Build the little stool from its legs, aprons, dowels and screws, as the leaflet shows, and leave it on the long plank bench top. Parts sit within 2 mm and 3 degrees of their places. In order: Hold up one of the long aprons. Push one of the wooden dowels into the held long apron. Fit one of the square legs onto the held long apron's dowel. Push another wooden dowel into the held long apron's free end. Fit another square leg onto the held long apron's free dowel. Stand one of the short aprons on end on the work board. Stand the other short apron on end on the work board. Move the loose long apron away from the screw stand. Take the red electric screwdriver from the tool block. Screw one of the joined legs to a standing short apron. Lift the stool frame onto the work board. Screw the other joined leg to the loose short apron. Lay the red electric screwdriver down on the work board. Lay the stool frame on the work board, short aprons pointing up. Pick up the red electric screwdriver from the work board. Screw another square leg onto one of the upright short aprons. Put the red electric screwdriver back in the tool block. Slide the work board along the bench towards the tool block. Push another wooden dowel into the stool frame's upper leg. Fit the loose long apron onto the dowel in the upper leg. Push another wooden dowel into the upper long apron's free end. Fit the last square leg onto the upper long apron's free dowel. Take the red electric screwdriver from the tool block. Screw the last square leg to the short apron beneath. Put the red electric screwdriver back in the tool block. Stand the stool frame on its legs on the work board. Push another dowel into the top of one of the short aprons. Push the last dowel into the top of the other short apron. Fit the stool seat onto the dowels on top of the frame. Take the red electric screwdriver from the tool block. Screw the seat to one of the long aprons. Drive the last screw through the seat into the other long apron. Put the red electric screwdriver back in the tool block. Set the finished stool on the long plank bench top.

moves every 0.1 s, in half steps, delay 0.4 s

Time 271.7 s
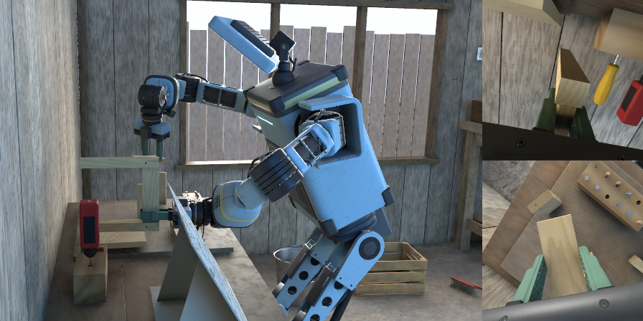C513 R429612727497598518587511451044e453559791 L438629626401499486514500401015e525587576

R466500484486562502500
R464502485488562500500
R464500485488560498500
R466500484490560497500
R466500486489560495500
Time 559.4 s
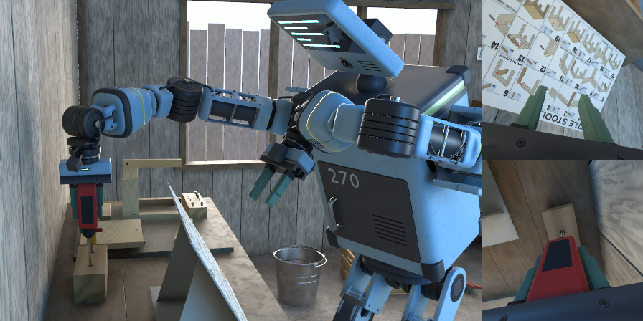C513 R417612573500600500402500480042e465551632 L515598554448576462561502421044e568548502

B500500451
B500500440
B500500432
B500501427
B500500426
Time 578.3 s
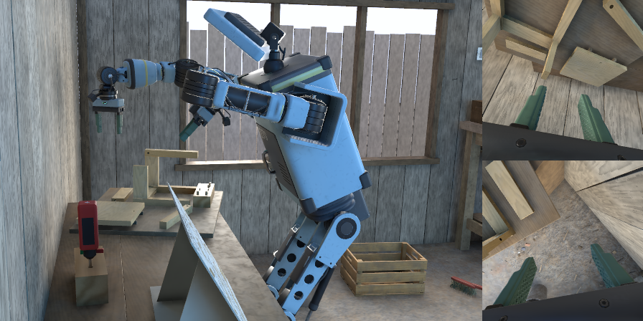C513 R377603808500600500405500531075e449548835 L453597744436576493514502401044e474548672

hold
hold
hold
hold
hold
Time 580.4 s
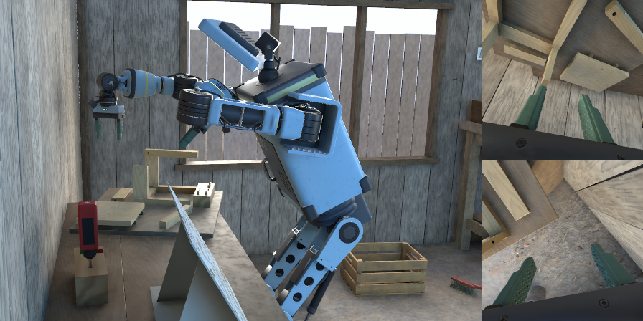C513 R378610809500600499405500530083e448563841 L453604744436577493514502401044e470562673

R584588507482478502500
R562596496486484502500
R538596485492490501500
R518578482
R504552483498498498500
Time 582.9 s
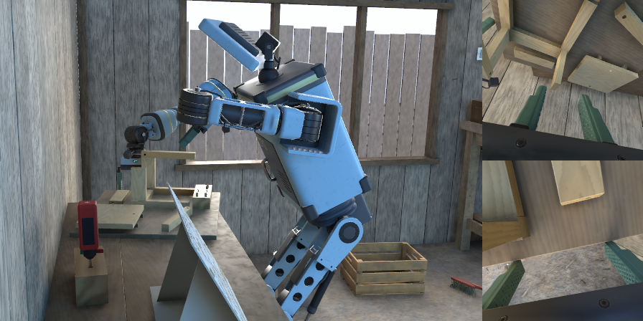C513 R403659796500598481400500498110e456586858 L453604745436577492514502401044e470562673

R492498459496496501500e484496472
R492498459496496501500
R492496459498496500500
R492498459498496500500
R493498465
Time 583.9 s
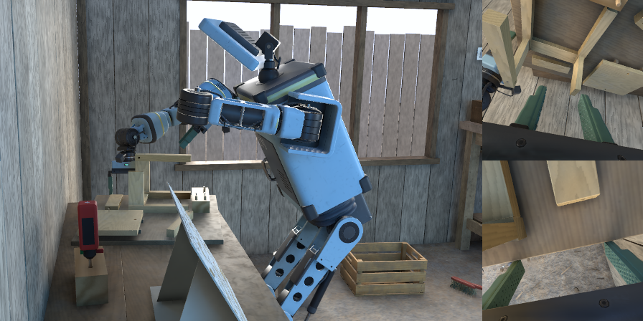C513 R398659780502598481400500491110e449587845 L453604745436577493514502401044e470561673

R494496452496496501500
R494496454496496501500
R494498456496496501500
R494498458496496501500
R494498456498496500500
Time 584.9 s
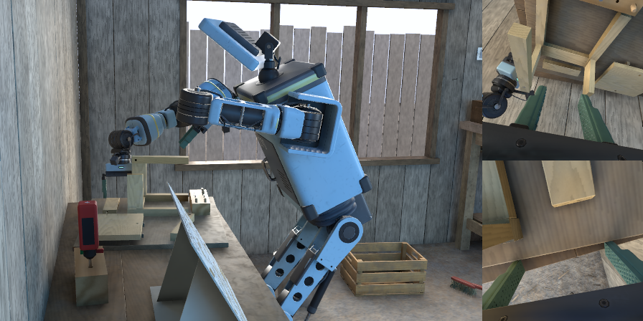C513 R395659769502598481401500486110e446588834 L453604745436577492514502401044e470561673

R496498456
R498496454496496501500
R498496456496496501500
R496498458
R498498470498498498500
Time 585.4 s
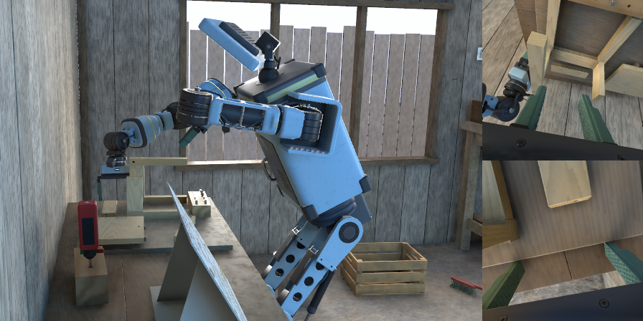C513 R393659761503598481402500482110e444589825 L453604745436577492514502401044e470561673

R502498482
hold
hold
hold
hold
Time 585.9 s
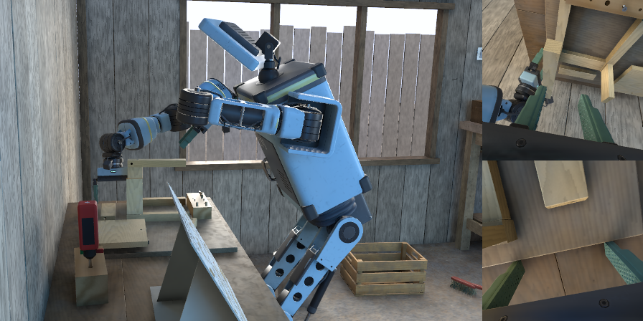C513 R392659753504598481402500479110e443589817 L453604745436577493514502401044e470561673

R499494508498500500500 L503510494512490496478e504490487
R495486523500500500500 L505522489525478491500e508480471
R490462532 L506530483536470485500e511494460
R494444529 L508538483542464482500
R493432523 L510538485546460480500
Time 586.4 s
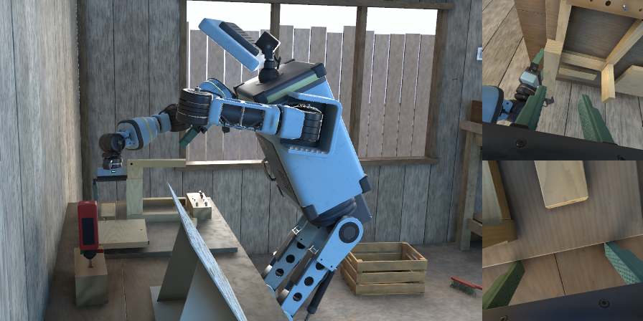C513 R392659753504598481402500479110e443589817 L453604745436577493514502401044e470561673

R496444515502500500500 L512538486546460480500
R499468508 L514536486543460478500
R500488502500500500500 L517536490543460476500
L521536493541458474500
L526534495537456473500
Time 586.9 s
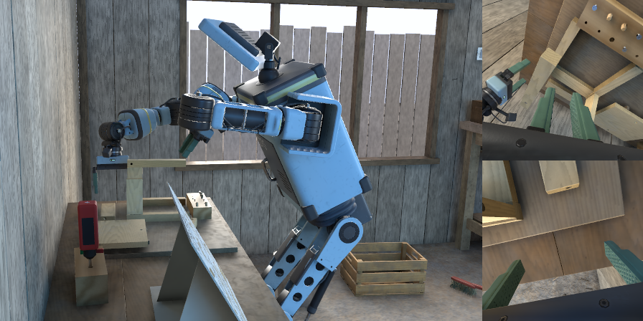C513 R391648759504598481402500479110e443584823 L455612741448585503543529415022e472566663

L530534496534456469500
L530532496534456467500
L532532496532456468500e531568474
L532532498528456466500
L532532498526458464500
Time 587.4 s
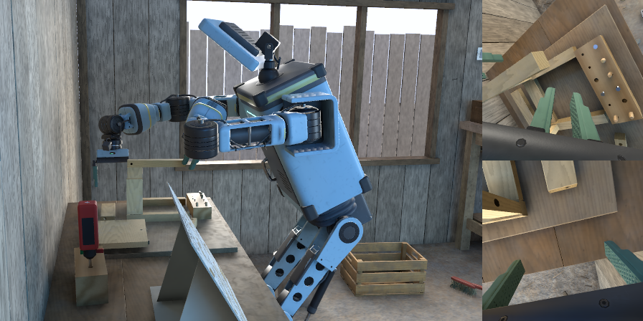C513 R390644760504598482402500479110e443582824 L460621738464591519578541454022e477583651

L530530498526458464500
L526526499520464469500
L518518498515474476500
L510510499508486487500
hold
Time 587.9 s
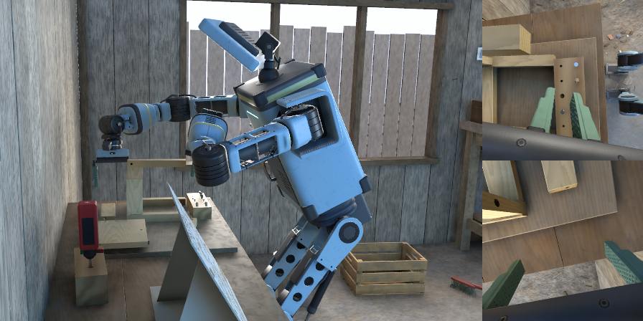C513 R390644760504598482402500479110e443582824 L469630737482592534598519500022e485599644

hold
hold
hold
L498524498
L496546497502500500500
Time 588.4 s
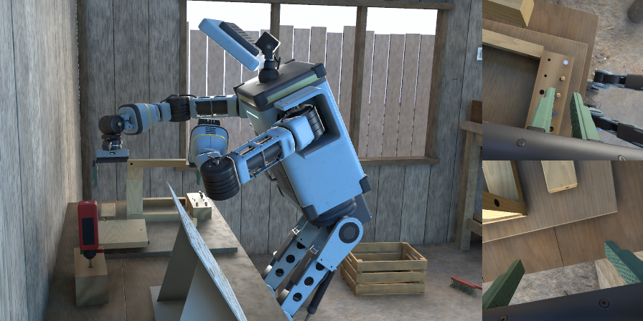C513 R390644760504598482402500479110e443582824 L473634737490590542598500522022e491606641

L497554496
L499548496
L500530498
hold
hold
L500500500500500500478
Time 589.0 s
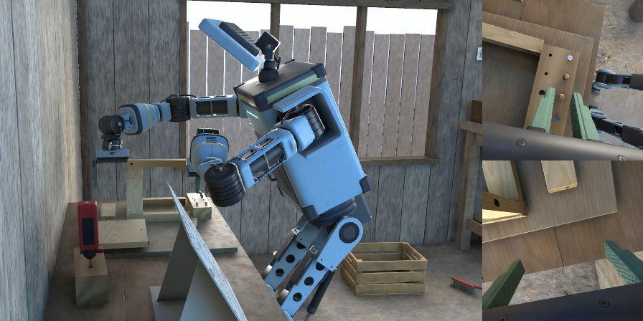C513 R390644760504598482402500479110e443582824 L472643736491590543598500522022e494610640

hold
hold
hold
hold
hold
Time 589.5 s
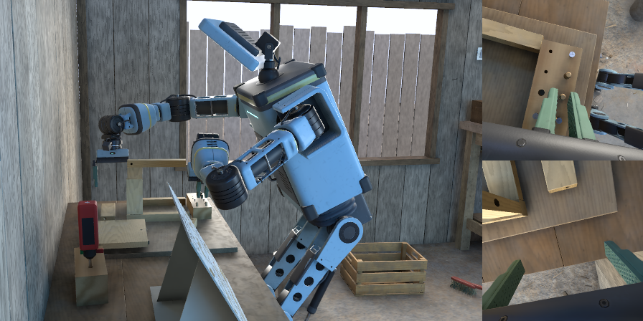C513 R390644760504598482402500479110e443582824 L472646736490590543598500522007e495612639

hold
hold
hold
hold
hold
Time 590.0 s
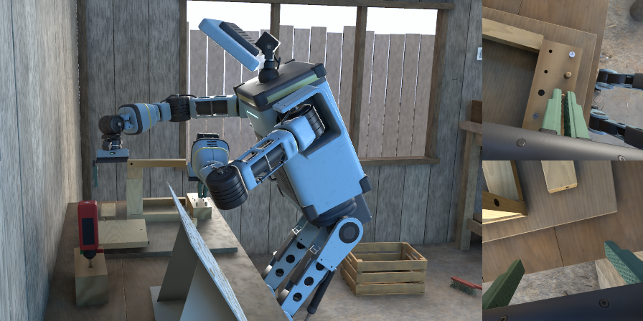C513 R390644760504598482402500479110e443582824 L472646736490590543598500522006e495612639

hold
hold
hold
R500500500500500500460 L500472500
R500500500500500500460 L498444500502496498500
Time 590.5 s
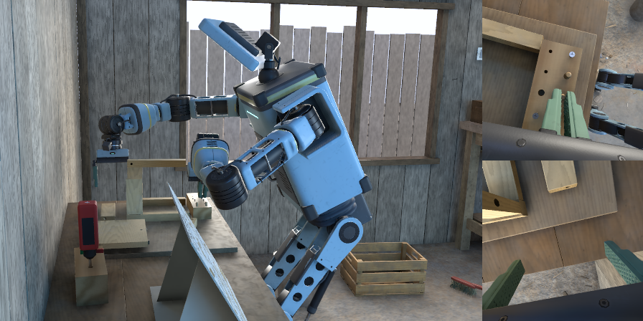C513 R390644760504598482402500479110e443582824 L472646736490590543598500522006e495612639

R500500500500500500460 L486438500507478489500
R500500500500500500460 L472446500513462480500
R500500500500500500460 L464460499519452475500
R500500500500500500460 L461472497519448473500
R500500500500500500460 L461480497520448471500e509504493
R500500500500500500468 L461482497520448469500
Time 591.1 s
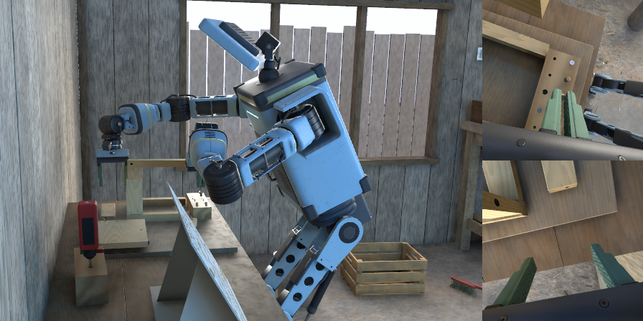C513 R390644760504598482402500479068e443582824 L470635736491589545595494532006e493608640

L461482497520450469500
R500498500500498500500 L460480499520450469500
R506490497498486502500 L462480499520452467500
R511478494495470507500 L461480497520452465500
R517466494493456509500 L461480497520454465500
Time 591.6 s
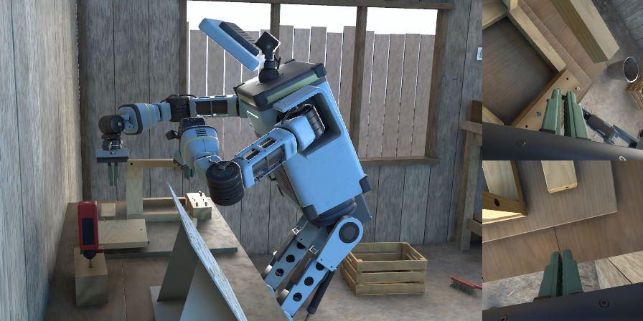C513 R390644760504598482402500479000e443582824 L460628735490583555564463567006e494609638

R521460491491446511500 L461480497519454463500
R525458489490442513500 L461482497519456461500
R525458491490440513500 L459486497521456461500
R525458491492440513500 L459490497521458461500
R525458491492442513500 L459492497521460459500
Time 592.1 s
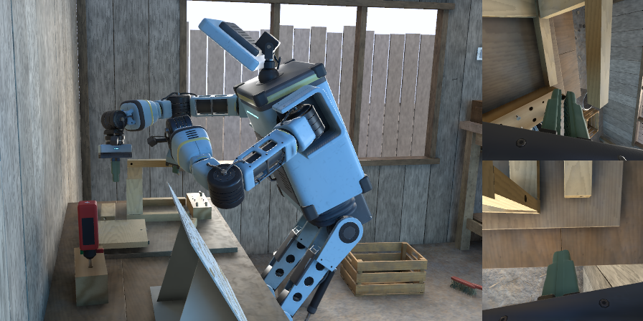C513 R394637759504598479413492450000e443579828 L448622735489574566509435575006e495611640

R525456489490442515500e502480514 L457494498521460457500
R523458491490442515500 L457498498520460455500
R523456491490442515500 L457500496520462455500
R525458491490442515500 L459502495520464455500
R525464489490444517500 L457500496520464455500
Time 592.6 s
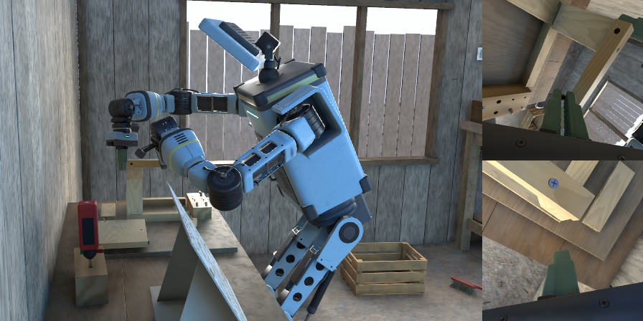C513 R400627756504596473449479416000e444577832 L438619734488566574461428558006e494613642

R522476487492448515500 L457500498520464453500e490498513
R517506488495464511500 L457500498520466451500
R509532489497484504500 L457500496520468451500
R503532494 L457502496520470451500
L457500496518470453500
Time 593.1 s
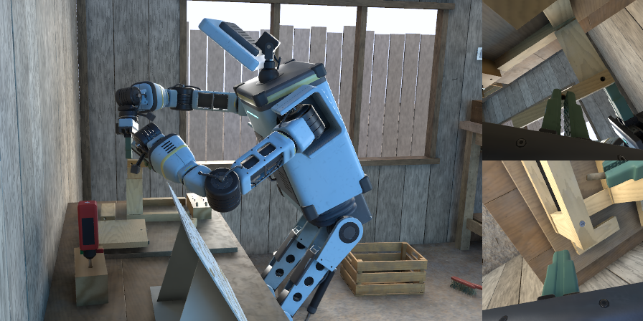C513 R407616753504594467502467406000e445573836 L427620733488556582418448524006e493616646

L465498497517474461500
L473500495512480470500
L486502498508490483500
hold
L500500500
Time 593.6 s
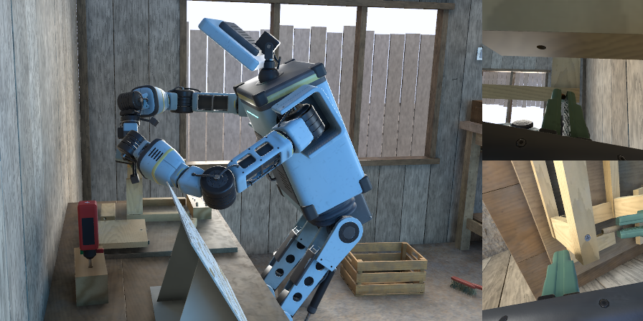C513 R408620752505594466515466407000e445576836 L415620732487546588401492489006e489615652

hold
hold
hold
R503500492 L498502514500498500500
R508498483498500500500 L495506527
L497508525500498500500
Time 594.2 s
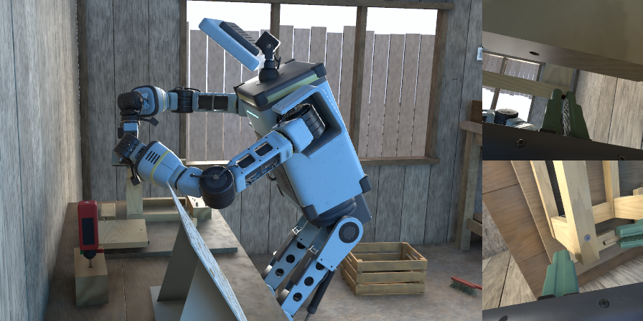C513 R408620752505594466514466407000e445576836 L413620731486544589401500485006e489616653

R501500496 L498508516
R499500496 L498504518
R501500492498500500500 L497500523502500502500
R504500483494500501500 L494500533
R505500477492500499500 L495502537
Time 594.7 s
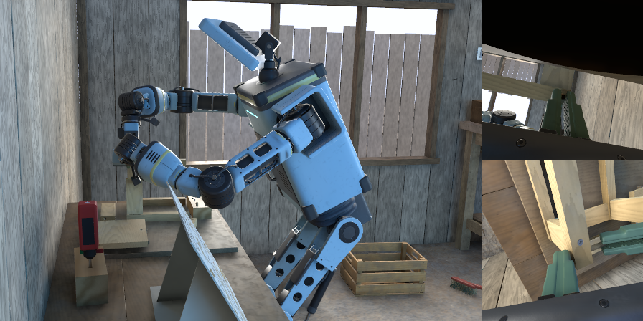C513 R409620749505594465514465408000e445576835 L412621735485544589401500483006e488616655

R505500477 L496502533502500500500
hold
R505500489498498500500 L502504512502502500500
R504500499500498500500 L504504501500502500500
R502500502500498500500 L504504499
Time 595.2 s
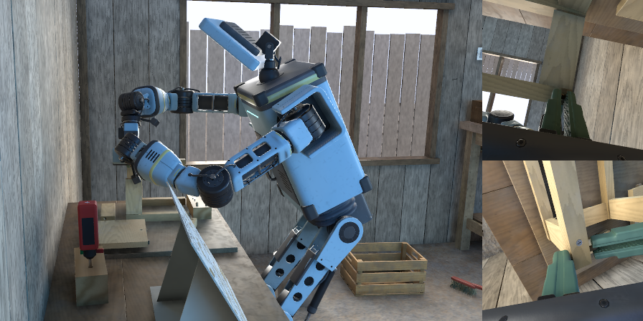C513 R409620749504593464513464408000e445576835 L411621739484544589401499483007e487616657

hold
hold
R500500500500500500500 L500504500500500500514
hold
R500500500
hold
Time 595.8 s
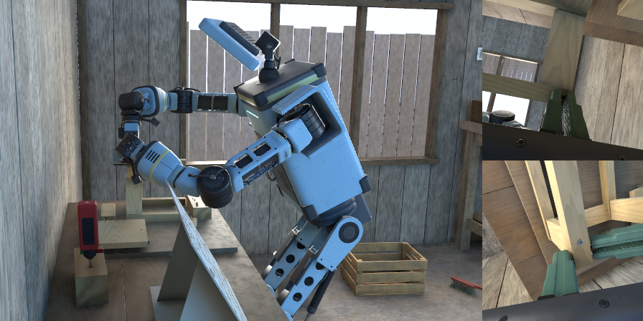C513 R409620749505594465514465407000e445576835 L411621739485543589401499483006e487617657

L502498486
L507498465
L504486455496500499540
L493464463488500498540
L475460475473498495540
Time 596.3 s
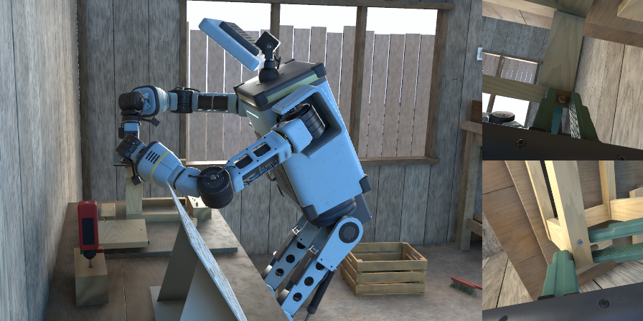C513 R409620749505594465514465407000e445576835 L411621739485543589401499483020e487617657

L456482486455496492527
L442502490444496489500
L438514488442496488500
L442532488444494489500
L452554490453494492500
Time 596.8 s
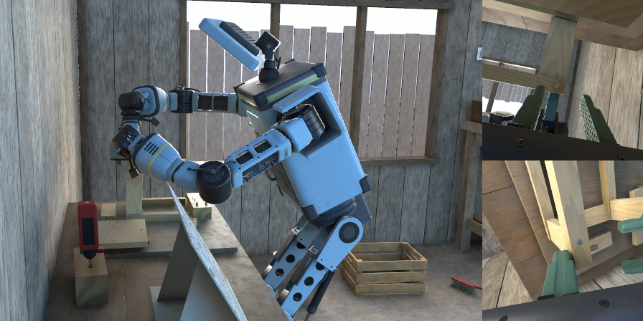C513 R409620749504594465514465407000e445576835 L410616730485552584402499483056e485610653

L467572492467496494500
L483584494484498498500e494510533
L494582497494500501500e502526512
L500572498e505532505
L500550502e503524508
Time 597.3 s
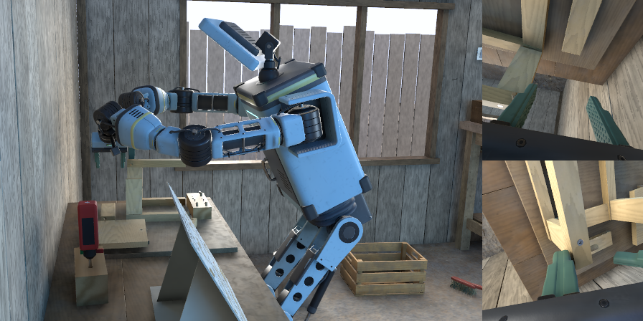C513 R409620749505594465514465407000e445576835 L395622727490586549402500479068e471588671

L500524502e503510504
Le500502500
hold
hold
L502520502
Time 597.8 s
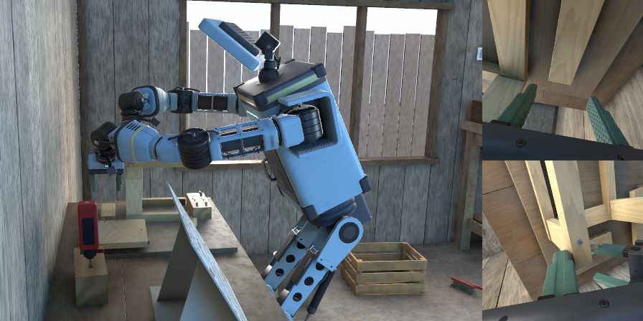C513 R409620749505594465514465407000e445576835 L393641727491590542402500479068e471593677

L504542503502500498500
L503554504
L501548504
L500546502
L500540502
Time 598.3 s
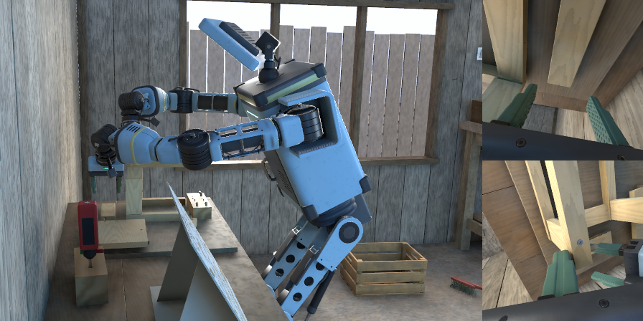C513 R409620749505594465514465407000e445576835 L393643727490590542402499479068e471594677

L500522500
L500506500
hold
L500500500500498500465
hold
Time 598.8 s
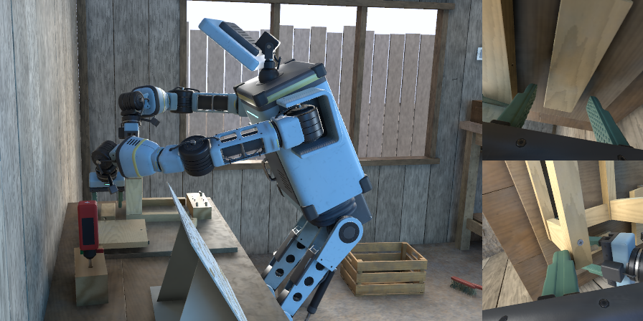C513 R409620749505594465514465407000e445576835 L394656728491590543402501479068e472599681

hold
hold
hold
hold
L500472500
